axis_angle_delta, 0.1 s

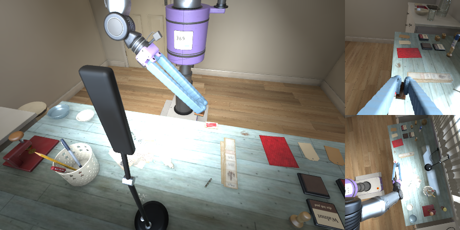R 709 176 132, 8 75 -66, 99 -10 0, 7. Camera 1241 191 556, -71 -18 -68, -23 97 -1

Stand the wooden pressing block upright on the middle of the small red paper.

position: -1.4 4.1 -0.5; rotation: 0.08 -0.01 1.00 5.3; gripper: 0.0
